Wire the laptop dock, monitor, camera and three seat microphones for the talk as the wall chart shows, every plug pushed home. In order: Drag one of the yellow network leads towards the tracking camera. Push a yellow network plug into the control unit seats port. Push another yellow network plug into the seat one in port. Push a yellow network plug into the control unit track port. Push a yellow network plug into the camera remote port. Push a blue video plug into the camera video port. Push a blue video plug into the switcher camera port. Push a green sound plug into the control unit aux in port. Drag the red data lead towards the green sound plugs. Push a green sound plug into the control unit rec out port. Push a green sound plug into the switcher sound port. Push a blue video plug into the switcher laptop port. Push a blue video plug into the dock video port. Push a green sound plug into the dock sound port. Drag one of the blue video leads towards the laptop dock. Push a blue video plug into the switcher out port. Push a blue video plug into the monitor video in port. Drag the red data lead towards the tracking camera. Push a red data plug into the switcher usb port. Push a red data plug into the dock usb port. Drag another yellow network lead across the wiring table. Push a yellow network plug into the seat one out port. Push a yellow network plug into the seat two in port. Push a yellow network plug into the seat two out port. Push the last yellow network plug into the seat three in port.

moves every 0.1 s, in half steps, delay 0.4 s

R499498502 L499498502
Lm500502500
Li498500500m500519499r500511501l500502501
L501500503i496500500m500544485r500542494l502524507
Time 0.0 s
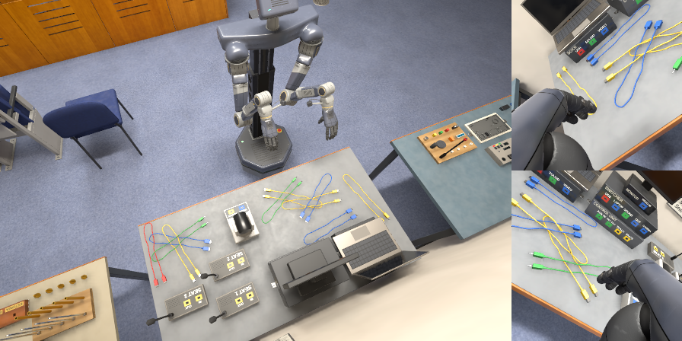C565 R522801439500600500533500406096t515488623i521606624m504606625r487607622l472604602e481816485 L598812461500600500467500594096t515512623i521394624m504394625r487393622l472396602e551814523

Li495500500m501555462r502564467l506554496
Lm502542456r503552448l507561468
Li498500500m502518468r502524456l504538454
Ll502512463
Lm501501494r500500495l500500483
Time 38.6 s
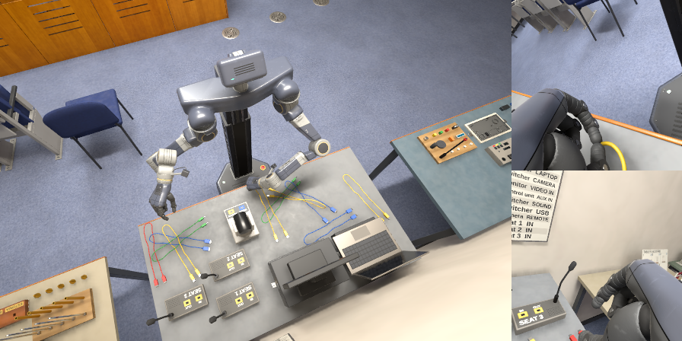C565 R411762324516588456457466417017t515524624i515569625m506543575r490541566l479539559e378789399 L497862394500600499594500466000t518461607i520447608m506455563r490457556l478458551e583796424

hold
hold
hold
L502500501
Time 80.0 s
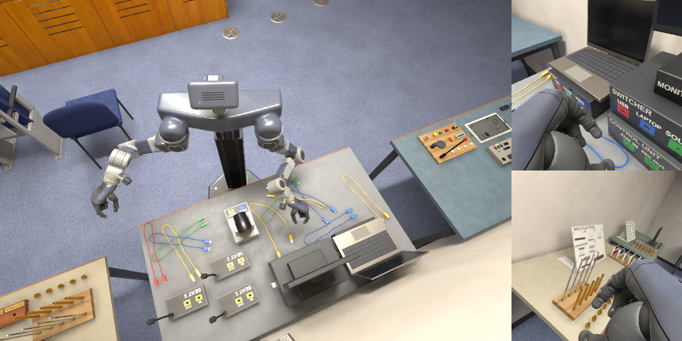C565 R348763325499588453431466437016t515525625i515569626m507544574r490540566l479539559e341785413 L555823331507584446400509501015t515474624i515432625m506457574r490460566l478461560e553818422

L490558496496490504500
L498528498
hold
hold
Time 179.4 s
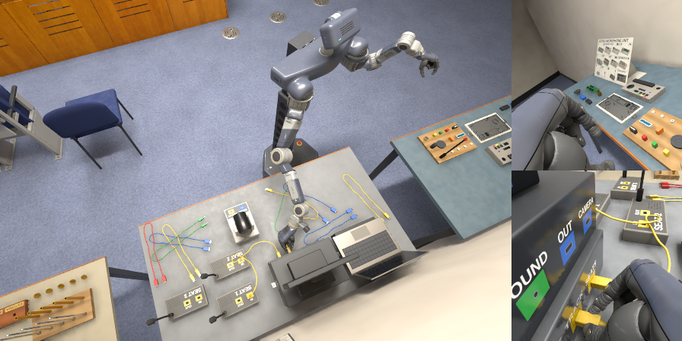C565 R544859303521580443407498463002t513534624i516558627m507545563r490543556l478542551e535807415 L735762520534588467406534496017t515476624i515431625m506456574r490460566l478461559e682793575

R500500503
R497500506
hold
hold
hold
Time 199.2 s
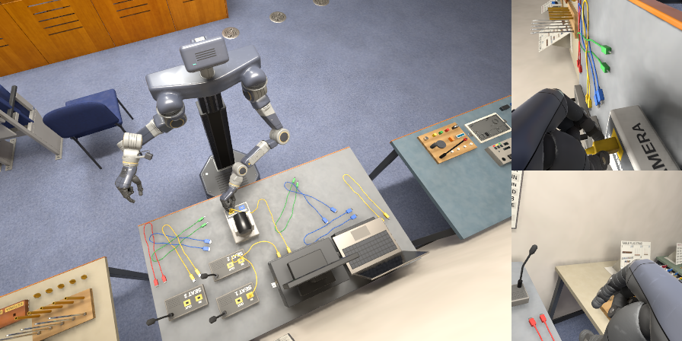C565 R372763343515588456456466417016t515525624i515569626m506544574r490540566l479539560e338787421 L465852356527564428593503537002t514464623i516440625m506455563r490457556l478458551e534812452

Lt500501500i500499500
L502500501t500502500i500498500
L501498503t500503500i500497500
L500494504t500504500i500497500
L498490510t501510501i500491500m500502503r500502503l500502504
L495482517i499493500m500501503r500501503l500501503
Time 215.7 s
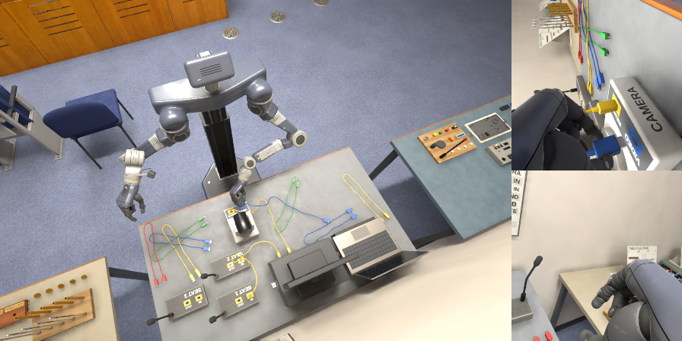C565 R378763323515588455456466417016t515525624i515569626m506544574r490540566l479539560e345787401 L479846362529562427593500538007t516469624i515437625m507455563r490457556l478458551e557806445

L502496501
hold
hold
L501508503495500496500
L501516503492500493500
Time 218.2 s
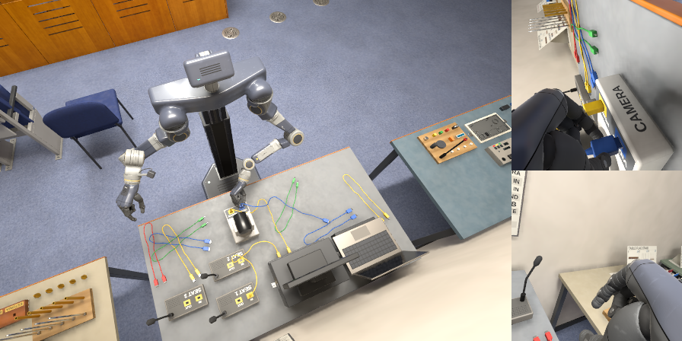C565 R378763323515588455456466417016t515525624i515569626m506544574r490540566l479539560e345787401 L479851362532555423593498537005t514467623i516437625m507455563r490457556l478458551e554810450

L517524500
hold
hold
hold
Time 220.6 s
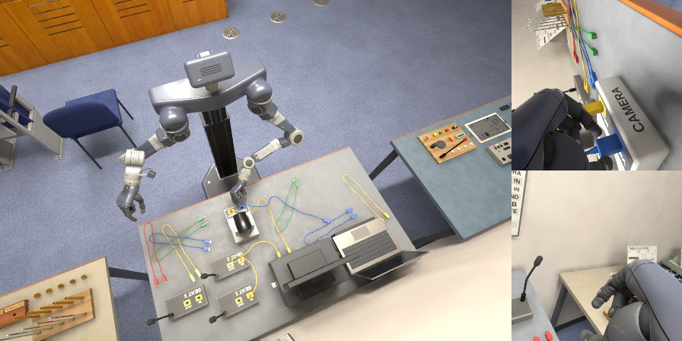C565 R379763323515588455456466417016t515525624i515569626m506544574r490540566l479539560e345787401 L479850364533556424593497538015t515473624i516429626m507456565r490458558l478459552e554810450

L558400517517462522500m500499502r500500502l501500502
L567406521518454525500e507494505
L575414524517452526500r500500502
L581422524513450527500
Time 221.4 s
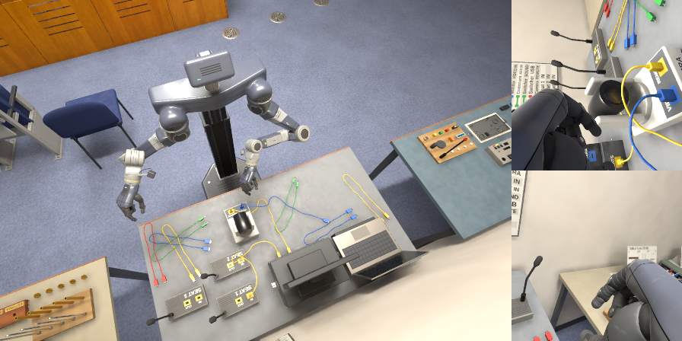C565 R379763323515588455456466417016t515525624i515569626m506544574r490540566l479539560e345787401 L500814372542578453566509574019t515477624i515429626m506456574r490459565l479461559e560803450

L594440534499448530500e511494520
L596442535497450529500e511492520
L597444537494450530500e510492523
L596446539492448529500e512490524
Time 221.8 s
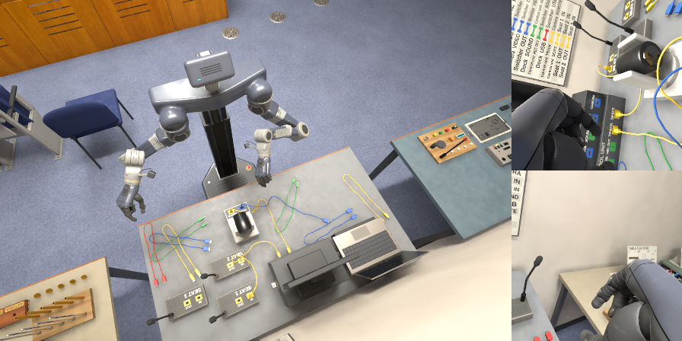C565 R379763323515588455456466417016t515525624i515569626m506544574r490540566l479539560e345787401 L516802379537588470537516592019t515477624i515429626m506456574r490459566l479461560e560804453

L598448540489448528500e511488531
L598450540488450525500e523472550
L597452542484450524500e528460570
L599452544482450523500e518470563
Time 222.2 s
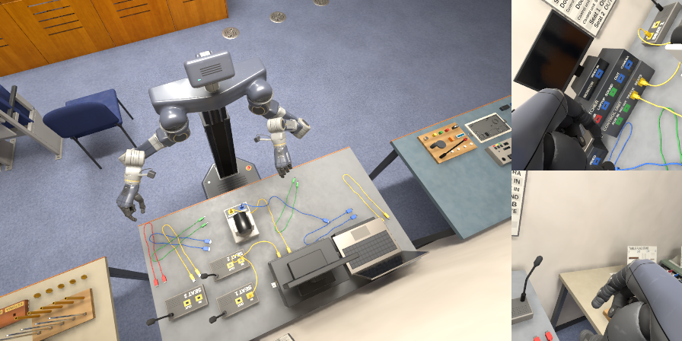C565 R379763323515588455456466417016t515525624i515569626m506544574r490540566l479539560e345787401 L536790386526594478497523597019t515477624i515429626m506456574r490460566l479461560e562803459

L598454546481450520500e510478556
L598456546478450517500e504478554
L597458544476450516500e498488542
L596460545475450514500e495494524
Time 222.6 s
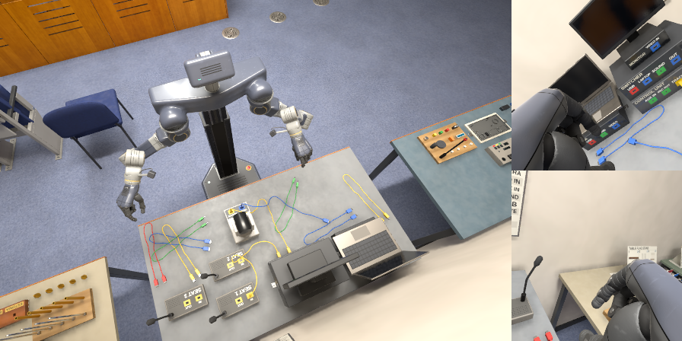C565 R379763323515588455456466417016t515525624i515569626m506544574r490540566l479539560e345787401 L557779395516596476457528586019t515477624i515429626m506456574r490460566l479461560e566798469

L590462543477452510500e498498516
L583468540477456508500e498498510
L565474531485470505500e501496507
L545482522494484500500e502492505
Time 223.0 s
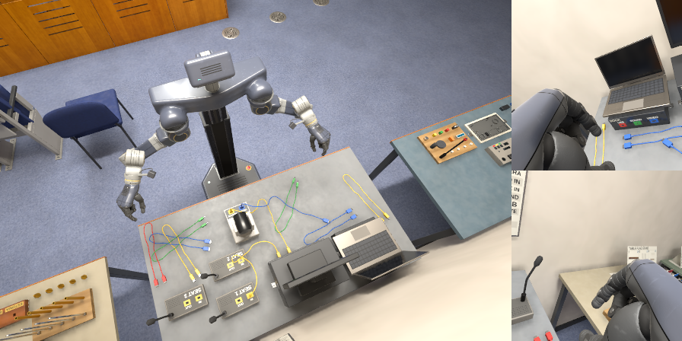C565 R379762323515588455456466417016t515525624i515569626m506544574r490540566l479539560e345787401 L578769404513593465425532558019t515477624i515429626m506456574r490460566l479461560e567793480

L523490512498492499500
hold
hold
hold
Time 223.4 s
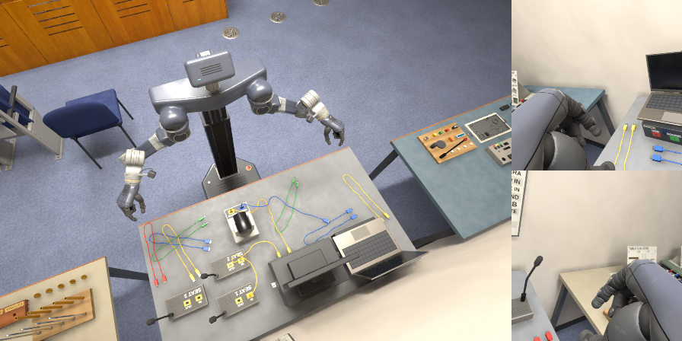C565 R379762323515588455456466417016t515525624i515569626m506544574r490540566l479539560e345787401 L595763411519589457411534531019t515477624i515429626m506456574r490460566l479461560e567793483

hold
hold
L497500503
hold
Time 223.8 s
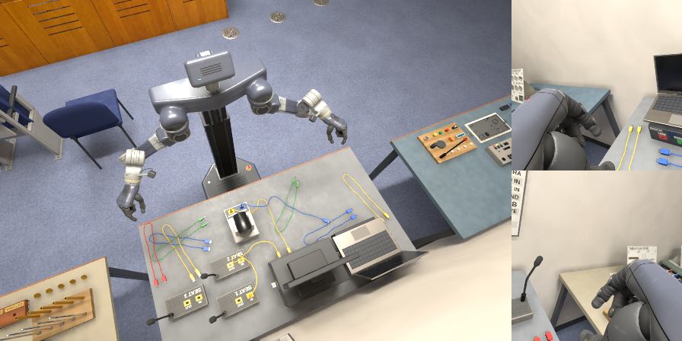C565 R379762323515588455456466417016t515525624i515569626m506544574r490540566l479539560e345787401 L597762412520588457410534529019t515477624i515429626m506456574r490460566l479461560e567792483

hold
L498500504
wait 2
B500504506
B500510517
B499517530
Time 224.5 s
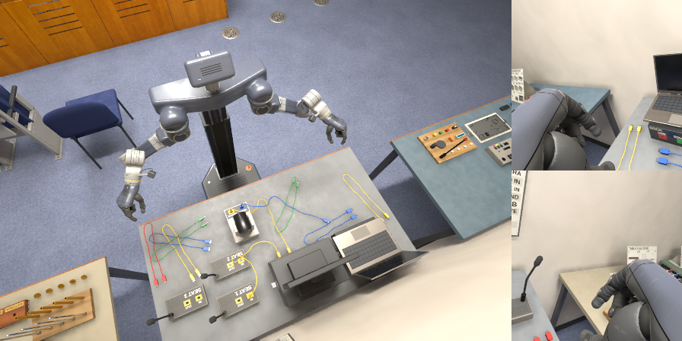C565 R379762323515588455456466417016t515525624i515569626m506544574r490540566l479539560e345787401 L596763412520588457410534529019t515477624i515429626m506456574r490460566l479461560e567792484

L508502506500500500500 B498524542
B498530552
B497535560
B496538567
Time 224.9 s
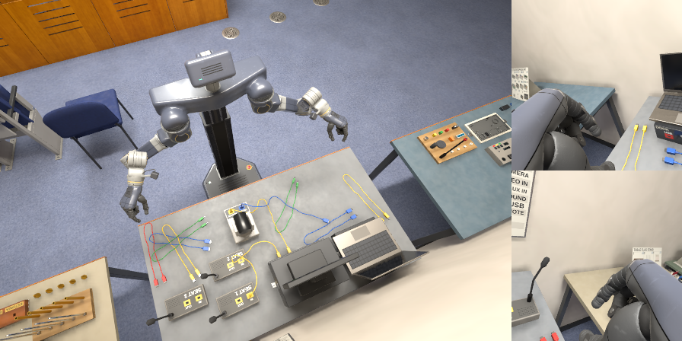C565 R385763321517588456459466416016t515525624i515569626m506544574r490540566l479539560e348787399 L599762417522588458410534526019t515477624i515429626m506456574r490460566l479461560e568792487

B496541573
B496543576
B495544577
B495543575
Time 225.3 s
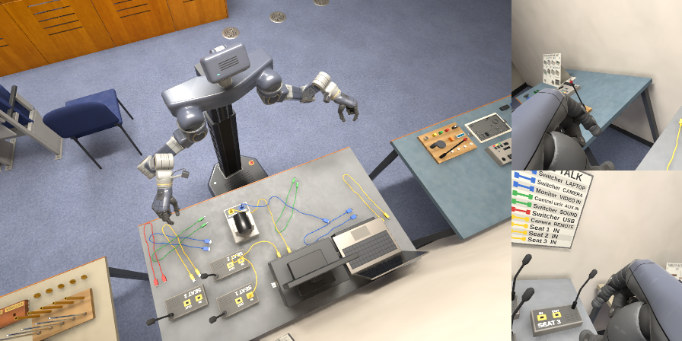C565 R422763320524588459473466410016t515525624i515569626m506544574r490540566l479539560e369787391 L618763449528588463407534511019t515477624i515429626m506456574r490460566l479461560e574792510

B496541572
B496538567
B497534561
B498529552
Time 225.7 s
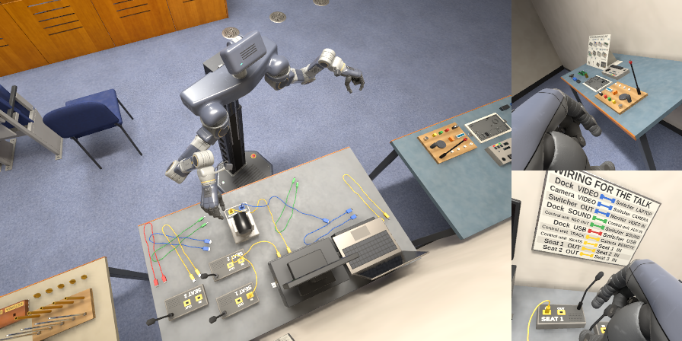C565 R472763327532588466495466406016t515525624i515569626m506544574r490540566l479539560e404787384 L632763498536588470407534489019t515477624i515429626m506456574r490460566l479461560e576792547

B498523541
B499517529
B500510518
hold
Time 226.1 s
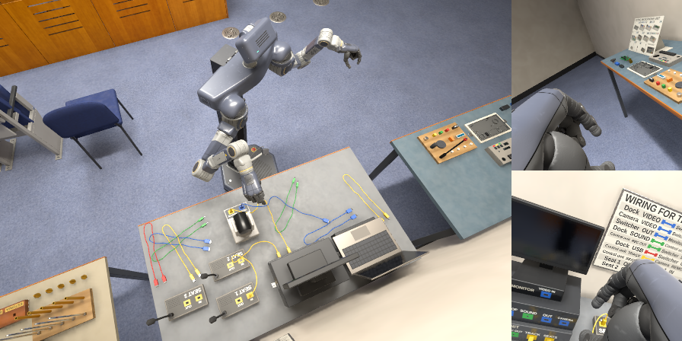C565 R515762345539588473515465407016t515525624i515569626m506544574r490540566l479539560e441787386 L636763546541588478411534469019t515477624i515429626m506456574r490460566l479461560e569792585

hold
hold
hold
hold
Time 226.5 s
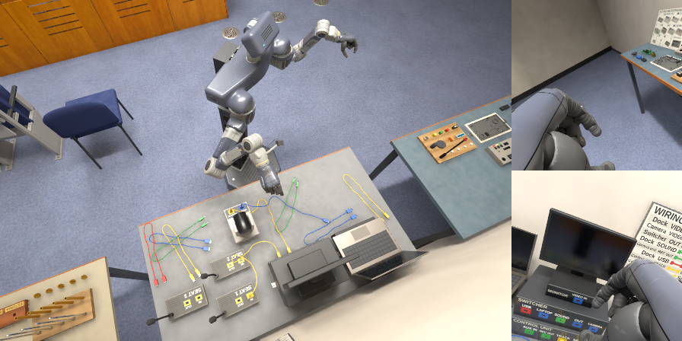C565 R527762351540588476520465408016t515525624i515569626m506544574r490540566l479539560e450787387 L635763559543588480413534464019t515477624i515429626m506456574r490460566l479461560e566792594

hold
hold
hold
hold
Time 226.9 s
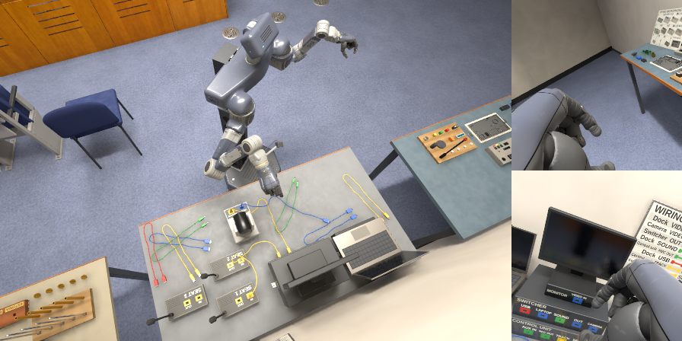C565 R526763349540588476520466408016t515525624i515569626m506544574r490540566l479539560e450787387 L635762558543588481413534464019t515477624i515429626m506456574r490460566l479461560e566792594

E496500
E477498
E446494
E412490
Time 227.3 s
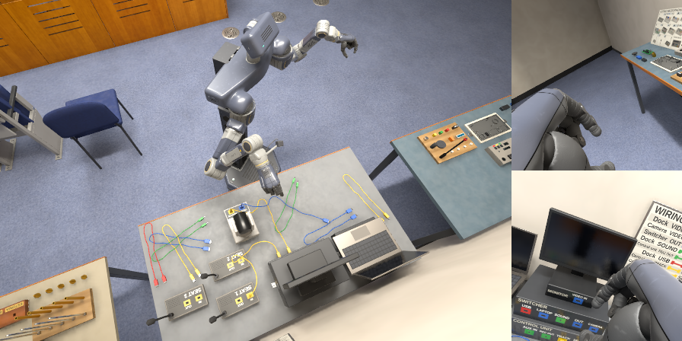C565 R527762350540588476520466408016t515525624i515569626m506544574r490540566l479539560e450787387 L635762558543588481413534464019t515477624i515429626m506456574r490460566l479461560e566792594

E387486
E377485
E387487
E413490
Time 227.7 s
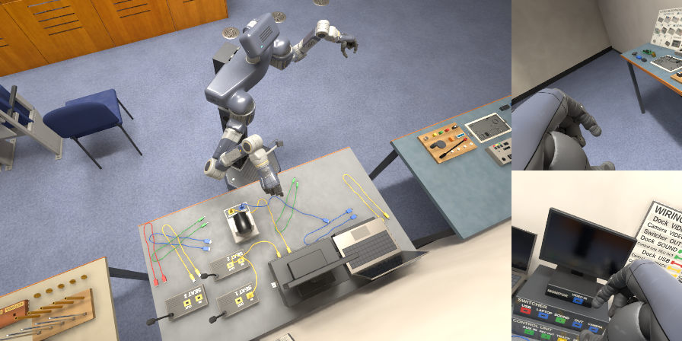C565 R526762350540588476520466408016t515525624i515569626m506544574r490540566l479539560e450787387 L635762558543588481413534464019t515477624i515429626m506456574r490460566l479461560e566792594

hold
hold
hold
hold
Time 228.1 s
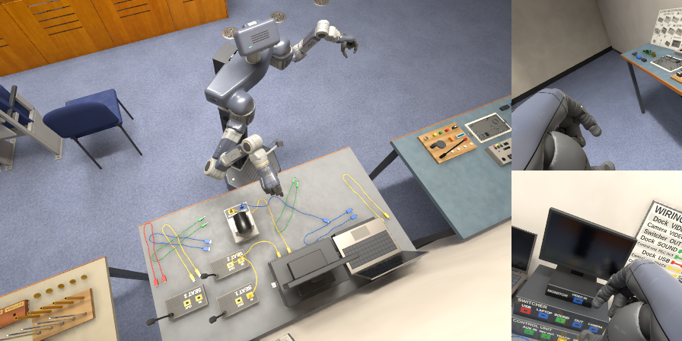C565 R526762350540588476520466408016t515525624i515569626m506544574r490540566l479539560e450787387 L635762558543588481413534464019t515477624i515429626m506456574r490460566l479461560e566792594

hold
hold
hold
R515512501503506497500t500497501i500502500
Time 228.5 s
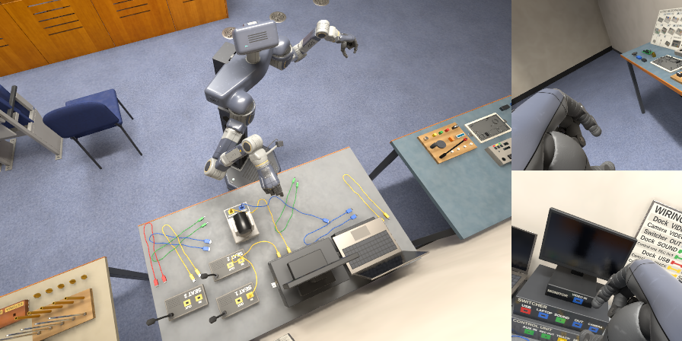C565 R526762350540588476520466408016t515525624i515569626m506544574r490540566l479539560e450787387 L635762558543588481413534464019t515477624i515429626m506456574r490460566l479461560e566792594

R532530499508512494500
R549556498511516493500
R560576498512518491500
R566590500512520489500e542548514
R568594500512520489500e543546517
R568596500510518489500e545548522
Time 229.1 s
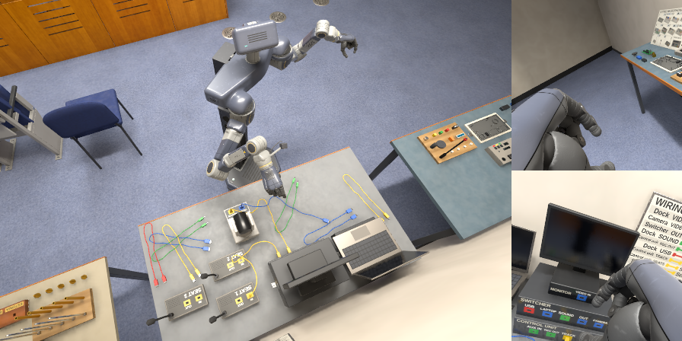C565 R531767350541588477514469406019t514523625i515571626m506544574r490540566l479539560e453789387 L635762558543588481413534464019t515477624i515429626m506456574r490460566l479461560e566792594

R568596500510516491500e544548526
R566596500510516491500e543542528
R566598500510518491500e543538528
R566598500508518490500e542534525
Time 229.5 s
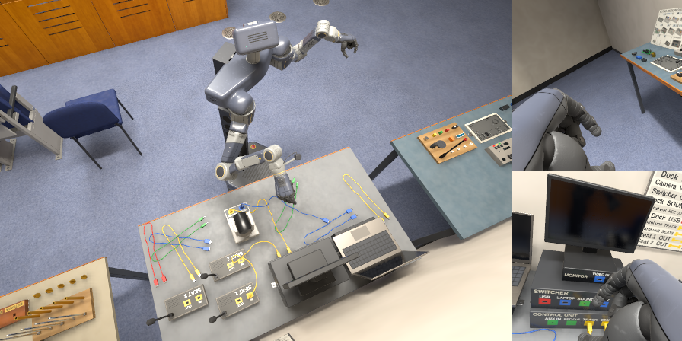C565 R546787349545587479498478403020t515522625i515571626m506544574r490540566l479539560e463798389 L635762558543588481413534464019t515477624i515429626m506456574r490460566l479461560e566792594

R566598500508516490500e543528523
R564598499508516488500e541522521
R562598498508516488500e544518520
R562600498506514489500e545512516
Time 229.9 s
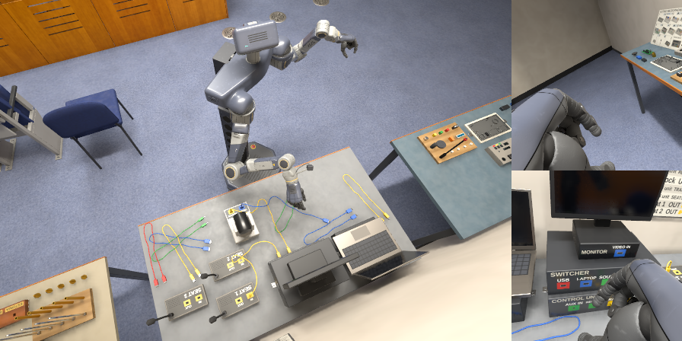C565 R562809349548585480484485402020t515522625i515571626m506544574r490540566l479539560e472808395 L635762558543588481413534464019t515477624i515429626m506456574r490460566l479461560e566792594

R560600498506514489500e549508511
R554598496506514489500e548504508
R547592493506512489500e547500506
R534572493503508491500e537496504
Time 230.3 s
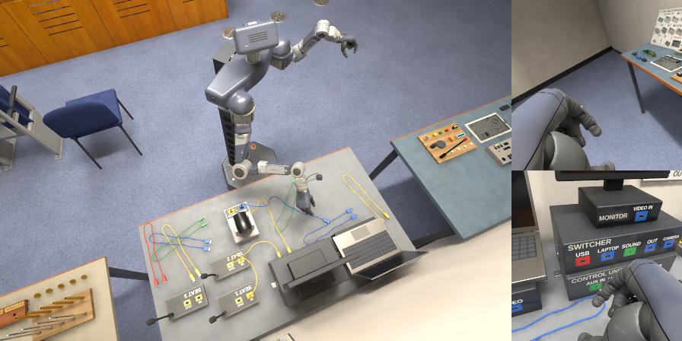C565 R576830349552582479472493404020t515522625i515571626m506544574r490540566l479539560e482813400 L635762558543588481413534464019t515477624i515429626m506456574r490460566l479461560e566792594

R520548492502504494500
R506522494
hold
R498498499
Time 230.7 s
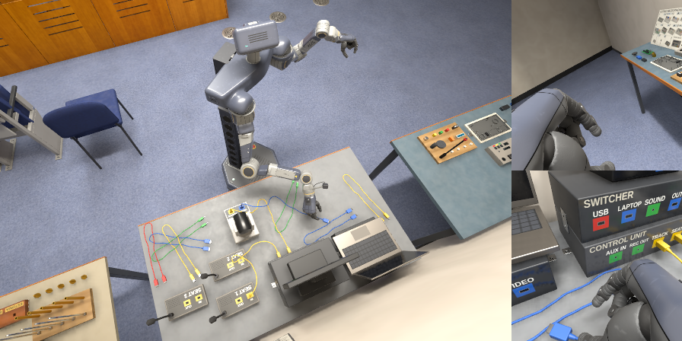C565 R588852348556580477463499407020t515522625i515571626m506544574r490540566l479539560e492814402 L635763558543588481413534464019t515477624i515429626m506456574r490460566l479461560e566792594

hold
R500502500
R514518496
R528532493500502500500
R530536493
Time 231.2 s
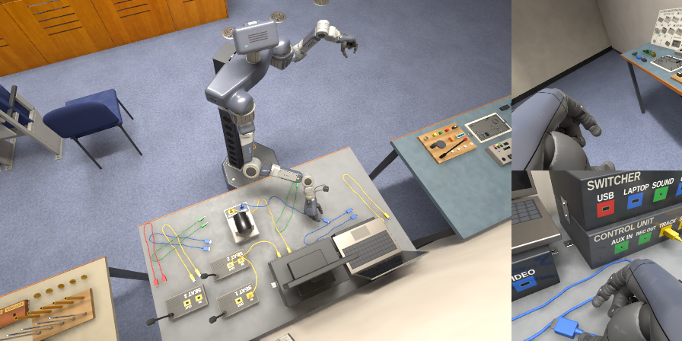C565 R590856347557579477462500407020t515522625i515571626m506544574r490540566l479539560e495814402 L635762558543588481413534464019t515477624i515429626m506456574r490460566l479461560e566792594

R525530494
R517522493
R510516495
R503508497
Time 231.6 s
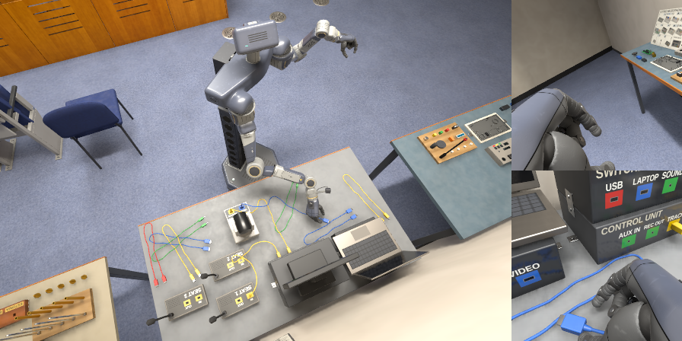C565 R595861346557579477462500408020t515522625i515571626m506544574r490540566l479539560e499812402 L635762558543588481413534464019t515477624i515429626m506456574r490460566l479461560e566792594

R500502500
hold
hold
Rt501507499i500495500
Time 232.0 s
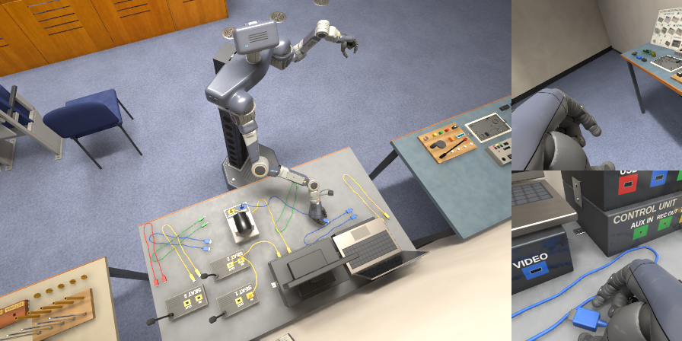C565 R599866345557579476462500408020t515522625i515571626m506544574r490540566l479539560e505810402 L635763558543588481413534464019t515477624i515429626m506456574r490460566l479461560e566792594

Rt500507500
Rt500507500i500494500
Rt500505500i500494500
Rt500505500i500494500
Rt499505500i500494500
Rt500508497i501492497m500500499l500500499
